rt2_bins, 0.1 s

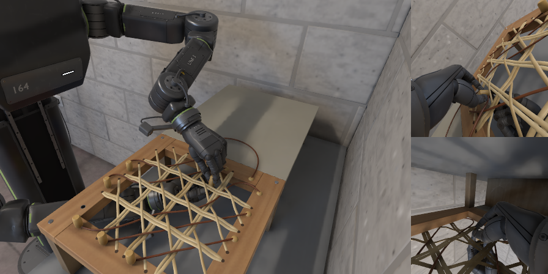R 564 22 869, 72 -2 69, 38 84 -38, 0, tips 13 32 104, 14 46 106, 6 37 53, -9 35 47, -18 35 43. L 566 31 898, 31 2 -95, -89 35 -29, 2, tips 13 -29 104, 13 -50 105, 6 -38 52, -9 -36 47, -18 -35 43. Base. Camera 731 -315 1261, -39 73 -56, 87 49 3

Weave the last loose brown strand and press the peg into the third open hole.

0 128 128 128 128 128 128 254 128 128 128 128 128 128 128 128 128 128 128 128 128 128 128 128 128 128 128 128 128 255 128 128 128 128 128 128 128 128 128 128 128 128 128 128 128 128 128 128
